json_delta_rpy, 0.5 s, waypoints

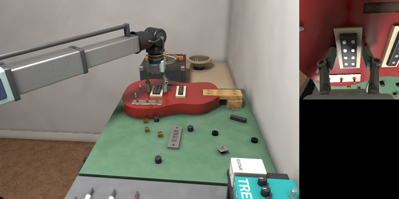R 715 -555 65, 0 -1 -100, 0 -100 1, 59. Base. Camera -322 -708 526, 88 16 -44, 16 -99 -5

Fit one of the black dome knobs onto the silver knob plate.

{"arm": {"position": {"x": 0.0, "y": 0.0, "z": 25.0}, "rotation": {"roll": 0.0, "pitch": 0.3, "yaw": 0.0}}, "base": {"forward": -0.3, "left": 0.0, "turn_left": 0.0}}
